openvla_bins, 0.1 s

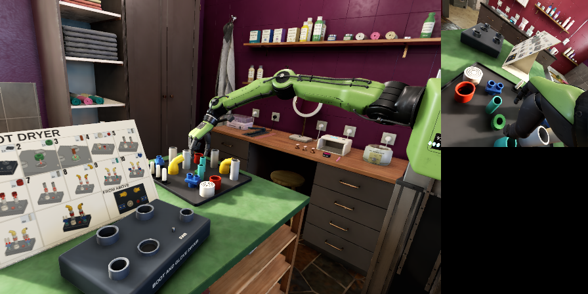R -88 32 1001, -7 95 30, -75 15 -64, 33, tips 15 14 124, 15 80 125, 6 44 74, -10 41 66. Base. Camera 431, 7 -95 -30

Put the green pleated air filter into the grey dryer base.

128 136 130 127 139 131 88 128 128 128 128 128 128 128 128 128 128 128 128 128 128 128
